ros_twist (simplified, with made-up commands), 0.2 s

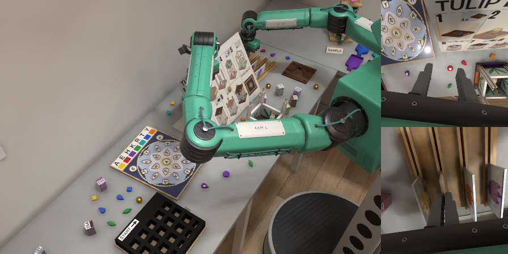R 746 -42 67, 0 0 -100, -96 -27 0, 3. L 503 397 261, -1 1 -100, 7 -100 -1, 40. Base. Camera -318 1025 1176, 56 -39 -73, -58 -82 -1

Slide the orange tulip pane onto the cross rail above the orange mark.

right_twist: {linear: {x: 0.000, y: 0.000, z: 0.000}, angular: {x: 0.00, y: 0.00, z: 0.00}}
right_gripper: {position: 0.000}
left_twist: {linear: {x: 0.000, y: 0.000, z: 0.000}, angular: {x: 0.00, y: 0.00, z: 0.00}}
left_gripper: {position: 0.040}
cmd_vel: {linear: {x: 0.000, y: 0.000}, angular: {z: 0.00}}
